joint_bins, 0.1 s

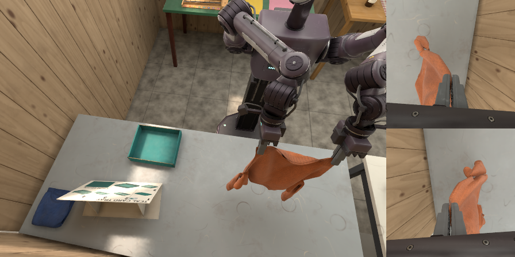R joints 145 8 -132 69 -67 43 57, 623 -105 579, 37 0 -93, -93 -2 -37, 3. L joints 147 11 -134 73 -66 43 58, 620 128 578, 37 0 -93, 93 1 37, 3. Torso joints 833. Base. Camera 924 -258 1231, -46 -11 -88, -18 98 -3

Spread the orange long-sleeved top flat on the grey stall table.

125 127 128 124 133 121 130 0 123 129 132 122 128 118 125 0 128 128 128 128
